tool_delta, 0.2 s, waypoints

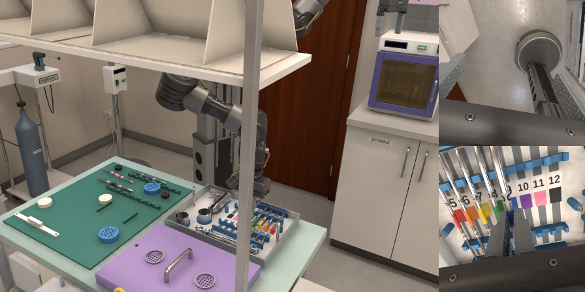R 99 707 1019, 0 100 0, -85 0 53, 8. L 630 250 1520, 0 100 0, -83 0 -56, 110. Base. Camera 760, 1 43 90, 100 -1 0

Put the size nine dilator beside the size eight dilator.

R500500500500500500492 L500499500 B500500500
